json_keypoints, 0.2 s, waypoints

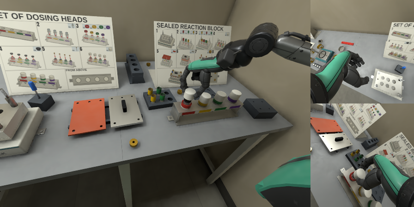R 448 -329 131, 1 0 -100, 95 30 1, 28, tips 15 25 124, 23 68 125, 7 68 125, -10 43 57, -22 41 52. L 616 380 336, -5 -36 -93, -84 -48 23, 44, tips 15 -17 124, 21 -76 125, 4 -76 125, -12 -76 122, -28 -78 110. Base. Head -26 30. Camera 182 -40 391, 64 -38 -67, -43 -90 10
{"right": {"points": [447.2, -328.9, 251.3, 425.0, -336.1, 131.2, 470.8, -321.9, 131.5], "thumb": [14.7, 24.8, 123.9], "index": [23.4, 67.9, 125.3], "middle": [7.1, 67.5, 125.3], "ring": [-10.2, 42.6, 56.5], "little": [-21.6, 41.3, 51.6]}, "left": {"points": [622.1, 423.6, 447.4, 589.2, 365.0, 343.0, 642.9, 395.8, 328.1], "thumb": [15.0, -17.3, 124.4], "index": [21.2, -76.1, 125.2], "middle": [3.7, -76.0, 125.2], "ring": [-12.5, -76.3, 121.6], "little": [-27.6, -78.3, 109.6]}, "base": [0.0, 0.0, 0.000], "head": [-0.452, 0.525]}

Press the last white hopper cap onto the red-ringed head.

{"right": {"points": [447.1, -329.4, 245.5, 432.0, -334.5, 125.4, 463.8, -324.6, 125.6], "thumb": [19.8, 66.8, 104.5], "index": [20.6, 46.2, 117.6], "middle": [5.5, 45.9, 115.5], "ring": [-10.3, 42.7, 55.7], "little": [-21.6, 41.3, 50.6]}, "left": {"points": [622.1, 423.6, 447.4, 589.2, 364.9, 343.1, 642.8, 395.8, 328.2], "thumb": [14.9, -16.5, 124.6], "ring": [-12.4, -76.5, 121.6], "little": [-27.6, -78.5, 109.6]}}
